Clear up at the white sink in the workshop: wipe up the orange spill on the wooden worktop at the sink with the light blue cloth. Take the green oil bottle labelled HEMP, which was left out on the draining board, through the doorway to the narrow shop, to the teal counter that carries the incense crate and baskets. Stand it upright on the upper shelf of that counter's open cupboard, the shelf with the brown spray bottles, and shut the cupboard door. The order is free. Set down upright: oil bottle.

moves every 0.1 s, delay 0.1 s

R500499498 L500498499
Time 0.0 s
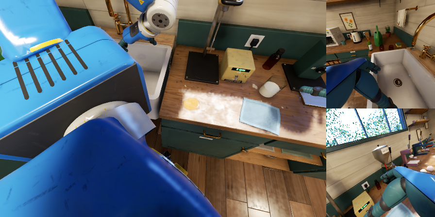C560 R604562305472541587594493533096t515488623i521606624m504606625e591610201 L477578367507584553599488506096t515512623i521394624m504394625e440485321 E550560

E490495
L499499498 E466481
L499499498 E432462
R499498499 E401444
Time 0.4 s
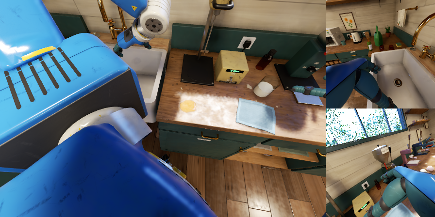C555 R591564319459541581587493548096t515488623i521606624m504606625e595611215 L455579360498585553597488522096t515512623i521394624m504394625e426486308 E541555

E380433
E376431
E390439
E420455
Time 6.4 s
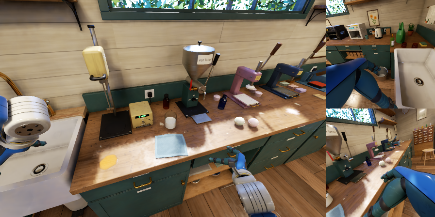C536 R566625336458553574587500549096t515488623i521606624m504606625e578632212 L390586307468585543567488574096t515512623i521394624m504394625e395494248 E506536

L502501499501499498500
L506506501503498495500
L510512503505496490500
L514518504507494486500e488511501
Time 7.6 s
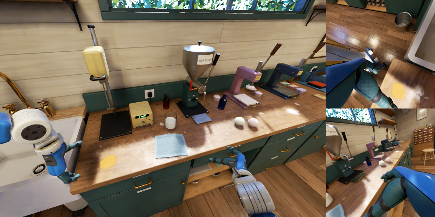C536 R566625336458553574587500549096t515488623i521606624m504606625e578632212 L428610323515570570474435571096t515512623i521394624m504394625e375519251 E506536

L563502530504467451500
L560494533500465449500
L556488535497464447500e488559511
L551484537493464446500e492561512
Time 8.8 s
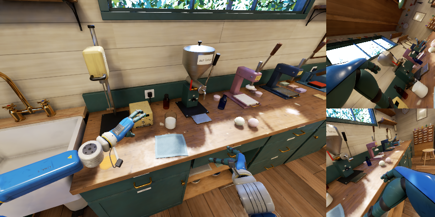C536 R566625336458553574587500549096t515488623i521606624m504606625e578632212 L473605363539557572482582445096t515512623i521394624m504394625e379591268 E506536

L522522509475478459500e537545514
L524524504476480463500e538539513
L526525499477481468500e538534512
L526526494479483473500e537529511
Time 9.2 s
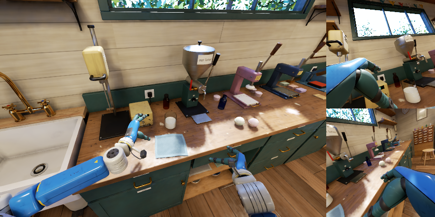C536 R566625336458553574587500549096t515488623i521606624m504606625e578632212 L483615364550558565536554424096t515512623i521394624m504394625e394607273 E506536

L526523491481485477500e534523509
L525521489482487480500e532519507
L523517487484490484500e528515506
L520514487487492487500e523512505
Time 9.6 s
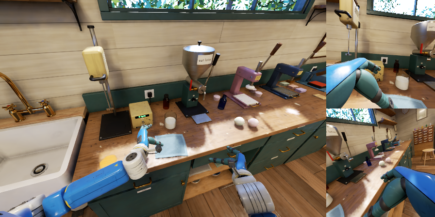C536 R565625336458553574587500549096t515488623i521606624m504606625e578632212 L492623361555559560559524423096t515512623i521394624m504394625e407616276 E506536

L516510489490493491500e519509504
L512507491493495494500e515506503
L508504494495497496500e509504502
hold
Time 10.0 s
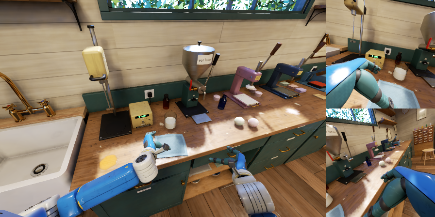C536 R565625336458553574587500549096t515488623i521606624m504606625e578632212 L498627357556559557566509426096t515512623i521394624m504394625e413619277 E506536

hold
hold
hold
L500498498
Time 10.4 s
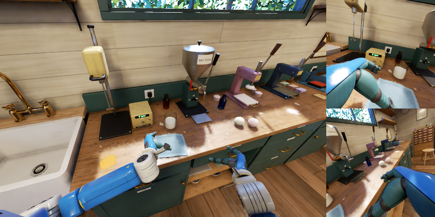C536 R565625336458553574587500549096t515488623i521606624m504606625e578632212 L498627357556560557566508426096t515512623i521394624m504394625e413619277 E506536

L500497498
hold
hold
hold
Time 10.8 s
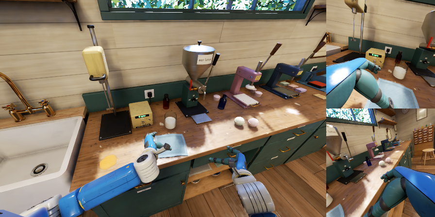C536 R565625336458553574587500549096t515488623i521606624m504606625e578632212 L498627357556560557566509426096t515512623i521394624m504394625e413619277 E506536

L505507505t500496501i500505501m500505500
L511516512
L517526520500499500500i500505501m500505500
L520530524t500495501i500503501m500501500e524503510
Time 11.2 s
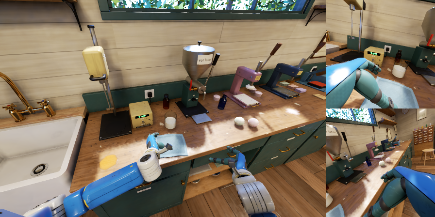C536 R565625336458553574587500549096t515488623i521606624m504606625e578632212 L502633362556560557567509426094t515508624i521400625m504398625e418620278 E506536

L518529521t500488502i500507501m500503500e522502510
L514523516t500495501i500502500m500502500e518501508
L509518510t500491502i500506501m500504501e514502504
L505514507t500505499i500496499m500501500e510501502
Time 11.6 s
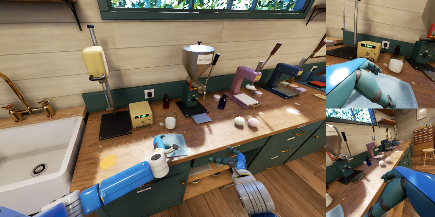C536 R565625336458553574587500549096t515488623i521606624m504606625e577632212 L508644369556560558567509426083t515500626i521404626m504401625e426621281 E506536

L504513504e508501501
L503512503m500499499e507501501
L502510502m500499500e506502501
L502509501t499502499e505502500
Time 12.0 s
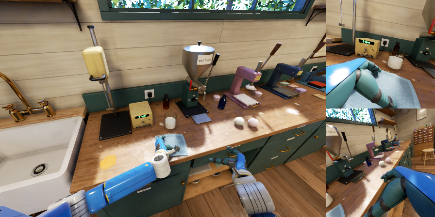C535 R565625336458553574587500549096t515488623i521606624m504606625e578632212 L510649371556559558567509426089t518505625i521401625m505401625e428621282 E506536

Lt497501499e504501500
L501507501t495502499
Lt494502499m497500500
Lt493502500m497500501
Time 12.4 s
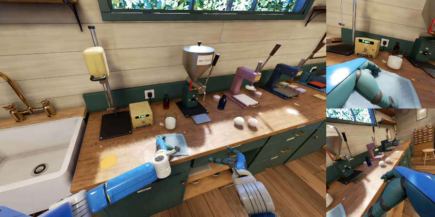C535 R566625337458553574587500549096t515488623i521606624m504606625e578632213 L510649372556559558567509426090t519505624i521401625m506400625e429622283 E506536

L500507500m496500501
L500505500t495495500i500505500m498506501
L500501500t496496499
L500499500t496497499i500505500m498505500
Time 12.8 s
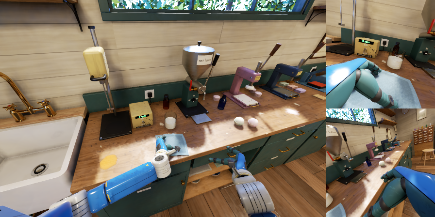C535 R565625336458553574587500549096t515488623i521606624m504606625e578632213 L510648372556559558567509426084t518503624i521405625m505402625e429622282 E506536

L499500500499499500500t497496500i500505500m499505500
L499500499t498494500i500505500m499505500
Lt498493500i500505500m499505500
Li500505500m499505500
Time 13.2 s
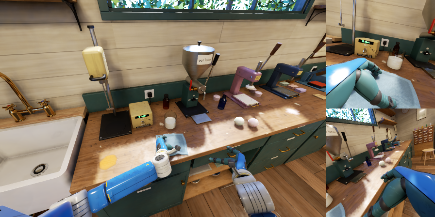C535 R565625336458553574587500549096t515488623i521606624m504606625e578632212 L510648372556559558568509427075t517499624i521410625m505406625e429622282 E506536

Lt498494500i500505500m499505500
Lt499494500i500505500m499505500
Lt499494500i500505500m499505500
Lt499495500i500505500m499505500
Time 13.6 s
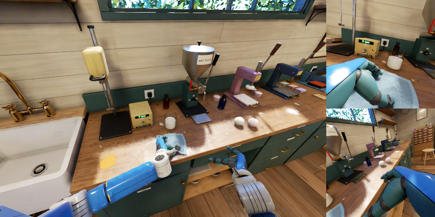C536 R565625336458553574587500549096t515488623i521606624m504606625e578632212 L510648371555559558568509427065t516493624i521416625m505409625e429622282 E506536

Lt499495500i500505500m499505500
Lt499495500i500505500m499505500
Lt499495500i500505500m499500500
Lt499496500i500505500
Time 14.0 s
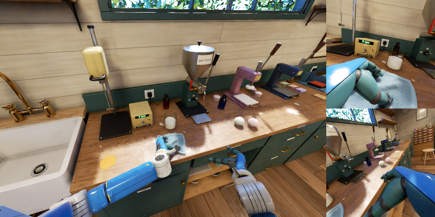C535 R565625336458553574587500549096t515488623i521606624m504606625e578632212 L510648371555559558568509427056t516488624i521422625m505412625e429622282 E506536

Lt499496500i500505500
Lt499496500i500505500
Lt499496500i500505500
Lt499496500i500505500
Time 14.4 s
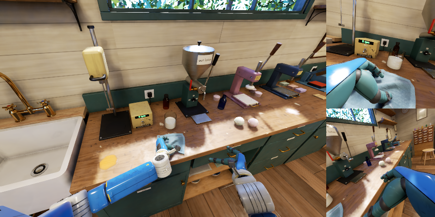C535 R565625336458553574587500549096t515488623i521606624m504606625e578632212 L510648371555559558568509427048t516483624i521429625m505411625e429622282 E506536

Li500505500
Lt500501500i500505500
Li500505500
Li500505500
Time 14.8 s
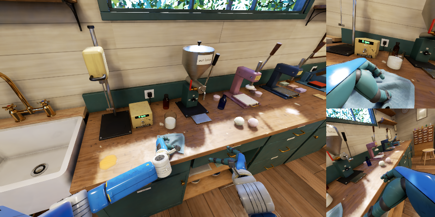C535 R565625336458553574587500549096t515488623i521606624m504606625e578632212 L510648371555559558568509427045t516483624i521434625m505411625e429622282 E506536

Li500505500
Li500505500
Li500505500
Li500506500
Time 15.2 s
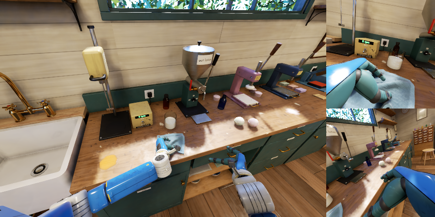C535 R565625336458553574587500549096t515488623i521606624m504606625e577632212 L510648371555559558568509427042t516483624i521441626m505411625e429622282 E506536

Li500506500
Li500506500
Li500506500
Li500506499
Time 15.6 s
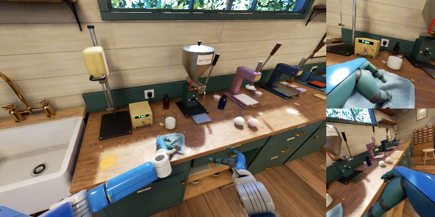C535 R565625336458553574587500549096t515488623i521606624m504606625e578632212 L510648371555559558568509427039t516483624i521447626m505411625e429622282 E506536

Li500507498
Lt500485498i499509496m499505500
Lt502471493i498516492m499510499
Lt503461486i498521488m499515498
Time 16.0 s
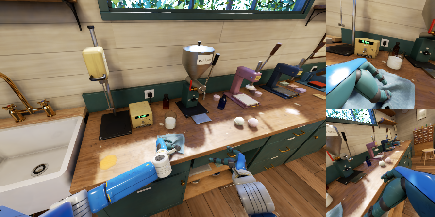C536 R565625336458553574587500549096t515488623i521606624m504606625e578632212 L510648372555559558568509427021t516472623i521456623m505415624e429622282 E506536

Lt503468487i498520489m499515498
Lt503469487i497521488m500512499
Lt503468486m500509499
Lt503466485i497522487m500507499
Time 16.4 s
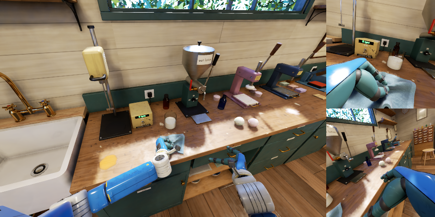C535 R565625336458553574587500549096t515488623i521606624m504606625e578632212 L510648372555559558568509427014t516471623i521455624m505427623e429622282 E506536

Lt503465485m499507499
Lt503465485
Lt503464484m499506500
Lt503463483
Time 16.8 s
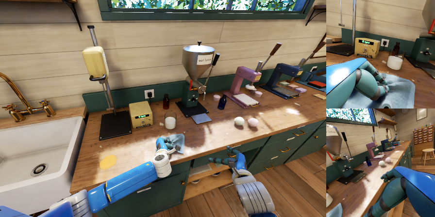C535 R565625336458553574587500549096t515488623i521606624m504606625e578632212 L510648372555559558568509427010t516469624i521454624m505433622e429622282 E506536

Lm500504499
Lt503463483m500504499
hold
Lt503463483
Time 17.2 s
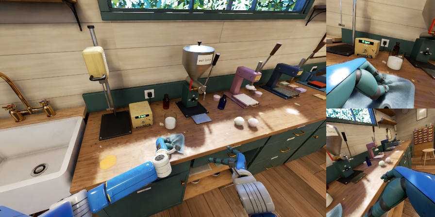C536 R565625336458553574587500549096t515488623i521606624m504606625e578632212 L510648372555559558568509427009t517469624i521454624m505436622e429622282 E506536

hold
Lt503463482
hold
hold
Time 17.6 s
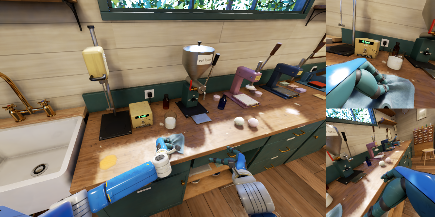C535 R565625336458553574587500549096t515488623i521606624m504606625e578632212 L510648372555559558568509427008t517468624i521453624m505436622e429622282 E506536

L498494498
L496485497
L492473497t503463482m500502500e488494505
L486467495
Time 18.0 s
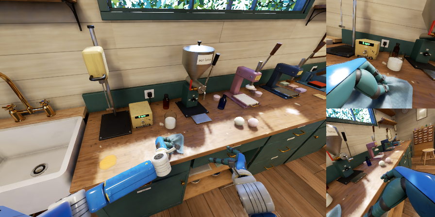C536 R565625336458553574587500549096t515488623i521606624m504606625e577632212 L508643371555560558568508427008t517468624i521453624m505437622e427621282 E506536

L473474492499497501500
L461486489498494501500t503462482
L452497487498492501500e470499483
L448502486498491501500e467497481
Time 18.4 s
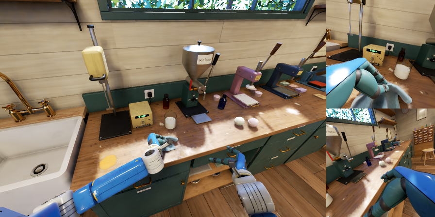C536 R565625336458553574587500549096t515488623i521606624m504606625e578632212 L491636366549562561574508433007t517467624i521453625m505438622e417619279 E506536

L447504486498491502500m500501500e468496479
L448505487498492502500e470496477
L448505487498492502500e470494477
L448505486498491501500e471492476
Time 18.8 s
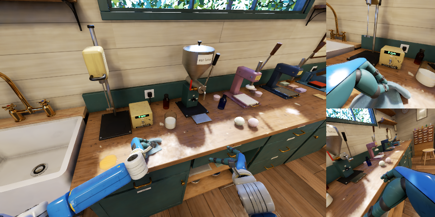C536 R565625336458553574587500549096t515488623i521606624m504606625e578632212 L473639362542565564580508440007t516467624i521452625m505438622e404617270 E506536

L448504486498491501500e472490476
L449504486498491501500m500501499e474489477
L457503489498493502500
L467502491499495501500t504463482
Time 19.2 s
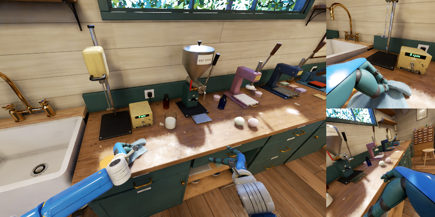C536 R566625336458553574587500549096t515488623i521606624m504606625e578632212 L450641357532567567587507451006t516467624i521452625m505439622e393613260 E506536

L482501495499497501500
L494500497
hold
hold
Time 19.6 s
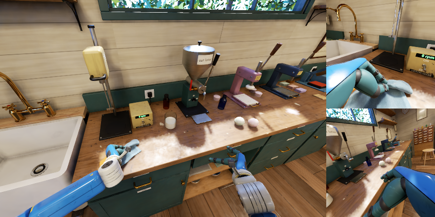C536 R565625336458553574587500549096t515488623i521606624m504606625e578632212 L447642356531568567587507452006t516466624i521452625m505438622e391612258 E506536

hold
hold
hold
hold
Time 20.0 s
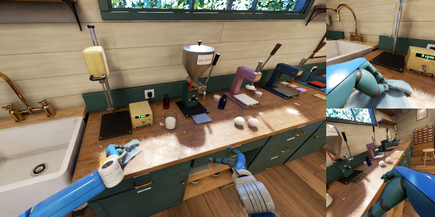C536 R566625336458553574587500549096t515488623i521606624m504606625e578632212 L447642356531568567587507452006t516466624i521452625m505438622e391612258 E506536

L501499500
hold
hold
hold
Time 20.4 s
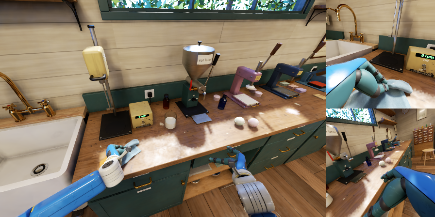C536 R565625336458553574587500549096t515488623i521606624m504606625e578632212 L447642356531568567587507452006t516466624i521452625m505438622e392612258 E506536

L496504497
L492511496
L484516494e492496489
L478517492e488492486
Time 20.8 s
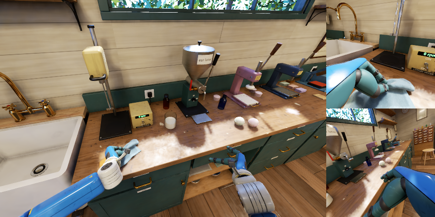C536 R565625336458553574587500549096t515488623i521606624m504606625e578632212 L444646355531568567587507452006t516466624i521452625m505439622e390612255 E506536

L471512490e483486483
L467505488e480482481
L463503487e478479480
L461503487e479478480
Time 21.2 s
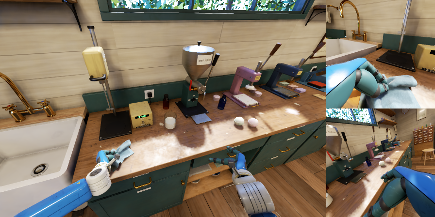C535 R565625336458553574587500549096t515488623i521606624m504606625e577632213 L430648351531567567587508452005t516466624i521452625m505440621e382605248 E506536

L461504488e481476481
L462504487e482475481
L461503487e484475482
L462503486e486477481
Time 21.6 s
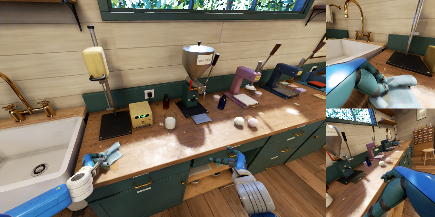C535 R565625336458553574587500549096t515488623i521606624m504606625e577632213 L415648346531567567587508452005t516466624i521452625m505440621e374595241 E506536

L465504483e492485474
L471504478e498494465
L487503472e504503463
L505503471
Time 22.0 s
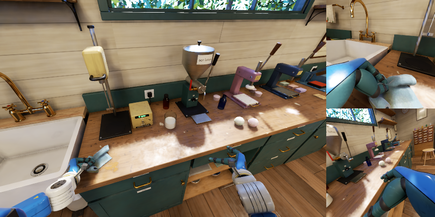C535 R565625336458553574587500549096t515488623i521606624m504606625e578632213 L408648338531568567587508452006t516466624i521451625m505438621e373591229 E506536

L522504482
L532504496
L539503506e515528513
L540503510e516528518
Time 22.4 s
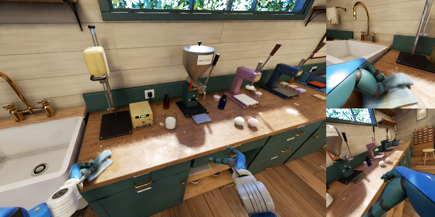C535 R566625337458553574587500549096t515488623i521606624m504606625e578632213 L419648337530568567588508452006t516466624i521451625m505437621e377598228 E506536

L540503511e518528519
L540503512e521529520
L539503512e522528520
L539503512e523527521
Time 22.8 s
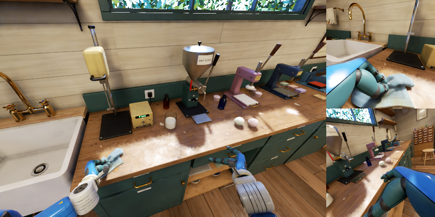C535 R566625336458553574587500549096t515488623i521606624m504606625e578632213 L432648341530568567588509453006t516466624i521451625m505437621e385609236 E506536

L540503512e525525521
L537503513e525522522
L525503520e519515523
L510503526e511508522
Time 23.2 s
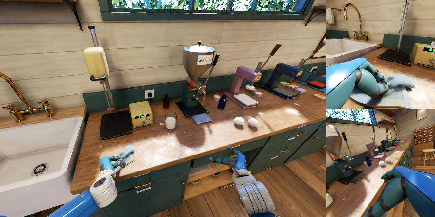C535 R565625337458553574587500549096t515488623i521606624m504606625e578632213 L445648348530568567588508452005t516466624i521451625m505439620e393617244 E506536

L490503519e498497510
L474503507e486488496
L464503495e478482485
L461503489e477479481
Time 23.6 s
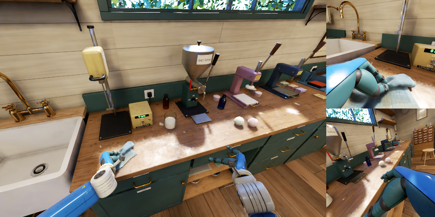C535 R565625336458553574587501549096t515488623i521606624m504606625e577632212 L437648350531568567587508452005t516466624i521451625m505441620e388613244 E506536

L461503487e478478480
L462503488e480477480
L462503488e482477480
L461503487e483476480
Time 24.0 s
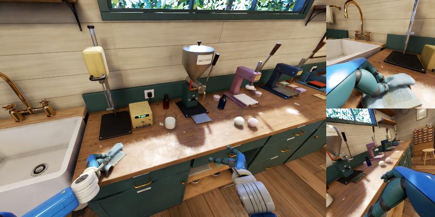C535 R565625336458553574587500549096t515488623i521606624m504606625e577632213 L423648346531567567587508452005t516466624i521451625m505440620e380604236 E506536

L461503487e484476481
L462503488e486477483
L468503490e490481486
L475503492e493486489
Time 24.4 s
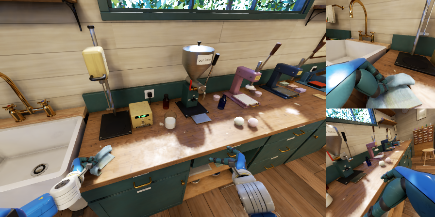C535 R565625336458553574587500549096t515488623i521606624m504606625e578632213 L409648342531568567587508452005t516466624i521451625m505440620e374595230 E506536

L485503494e497492493
Le499498497
hold
L498503499
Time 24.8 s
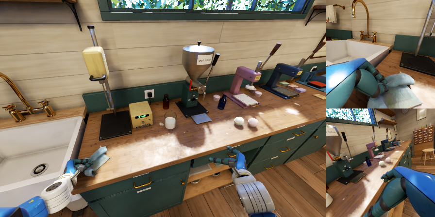C535 R565625336458553574587500549096t515488623i521606624m504606625e577632213 L405648340531568567587508452005t516466624i521451625m505440620e373592228 E506536

hold
L499503495
L502503487
L509503483
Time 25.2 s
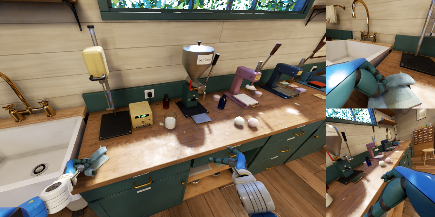C535 R565625336458553574587500549096t515488623i521606624m504606625e578632212 L406648339531568567587508452006t516466624i522451625m505439621e374592226 E506536

L521503483e506508492
L531503490e509516501
L537503501e513524510
L539503509e516529516
